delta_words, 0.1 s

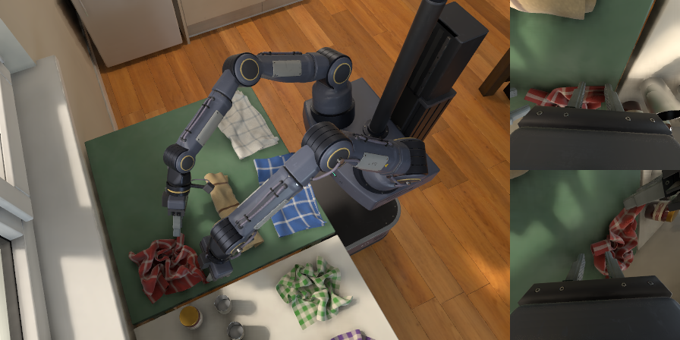R -261 1029 365, -12 78 -62, 9 -61 -79, 38. L -166 1045 242, -35 92 -16, 41 0 -91, 36. Base. Camera 1867, -3 88 48, 100 3 0

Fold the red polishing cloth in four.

R open 3 L left 1
